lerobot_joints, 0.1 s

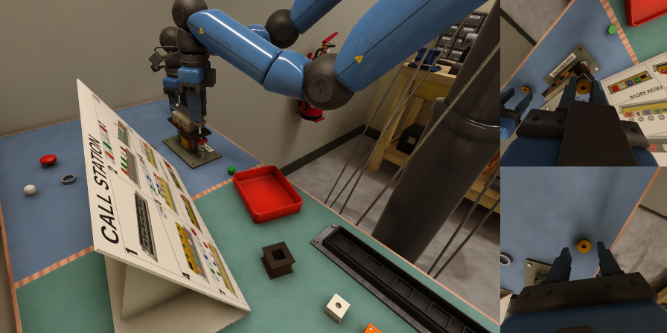R joints 4 37 51 0 -87 -167, 644 -250 44, 1 0 -100, -29 -96 0, 50. L joints -29 30 80 0 -111 -160, 538 -38 141, 0 0 -100, 15 99 0, 28. Torso joints 800. Base. Camera 404 579 440, -1 -80 -60, -100 -2 5
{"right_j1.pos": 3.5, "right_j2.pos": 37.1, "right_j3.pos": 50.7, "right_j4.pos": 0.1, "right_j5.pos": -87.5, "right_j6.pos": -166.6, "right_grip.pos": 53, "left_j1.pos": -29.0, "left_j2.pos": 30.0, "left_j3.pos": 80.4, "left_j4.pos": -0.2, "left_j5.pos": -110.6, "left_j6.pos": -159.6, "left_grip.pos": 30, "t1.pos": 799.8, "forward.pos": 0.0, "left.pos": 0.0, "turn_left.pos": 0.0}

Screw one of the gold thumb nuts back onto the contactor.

{"right_j1.pos": 3.5, "right_j2.pos": 37.1, "right_j3.pos": 50.7, "right_j4.pos": 0.2, "right_j5.pos": -87.5, "right_j6.pos": -166.6, "right_grip.pos": 53, "left_j1.pos": -29.0, "left_j2.pos": 30.0, "left_j3.pos": 80.3, "left_j4.pos": -0.2, "left_j5.pos": -110.5, "left_j6.pos": -162.7, "left_grip.pos": 46, "t1.pos": 799.8, "forward.pos": 0.0, "left.pos": -0.1, "turn_left.pos": 0.0}
